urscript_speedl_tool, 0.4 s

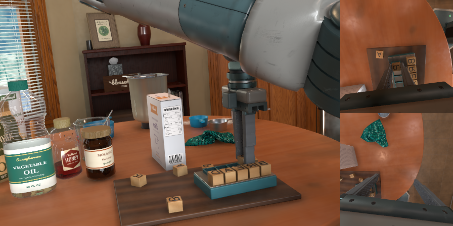R 319 78 1007, 0 100 0, 100 0 8, 128. L 157 278 813, -1 100 0, 30 0 -95, 28. Camera 345, -2 19 98, 100 8 0

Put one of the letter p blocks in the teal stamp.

speedl(in_tool([0.000, 0.000, 0.000, 0.00, 0.00, 0.00]), a=5) # right
rq_move(0) # right
speedl(in_tool([-0.001, 0.001, 0.004, 0.00, 0.00, 0.00]), a=5) # left
rq_move(255) # left
